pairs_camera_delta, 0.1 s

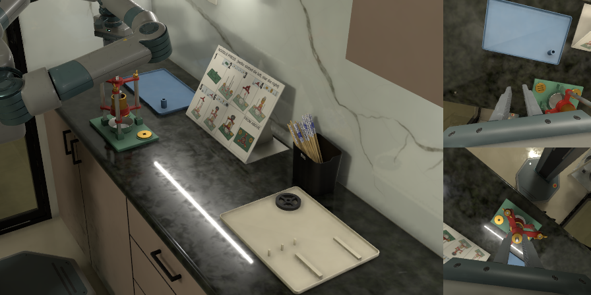R -372 -277 2141, -1 86 52, -88 -26 40, 27. L -426 -347 2370, -1 86 52, 79 32 -52, 31. Base. Camera 1140, 1 -85 -52

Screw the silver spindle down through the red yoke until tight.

R: position x=+1 y=+2 z=+1 rotation rx=-0.4 ry=+22.2 rz=+13.5 grip=-27 | L: position x=+0 y=+0 z=+0 rotation rx=+0.1 ry=+0.0 rz=+0.0 | base forward=+0 left=+0 turn_left=+0.0
